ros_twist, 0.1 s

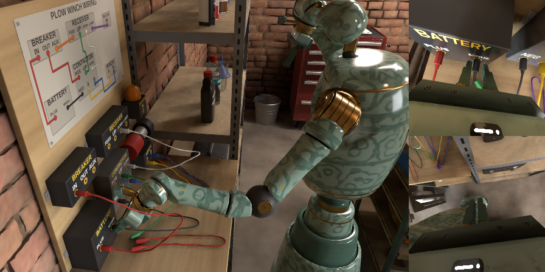R 264 -105 418, 32 12 -94, 35 -94 0, 6. L 591 566 69, 62 17 -77, 26 -96 0, 23. Base. Camera 63 1118 794, 35 -79 -50, -91 -40 0

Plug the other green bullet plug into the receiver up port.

right_twist: {linear: {x: 0.000, y: 0.000, z: 0.000}, angular: {x: 0.00, y: 0.00, z: 0.00}}
right_gripper: {position: 0.008}
left_twist: {linear: {x: -0.007, y: -0.001, z: 0.009}, angular: {x: 0.00, y: 0.00, z: 0.00}}
left_gripper: {position: 0.023}
cmd_vel: {linear: {x: -0.003, y: -0.001}, angular: {z: 0.01}}
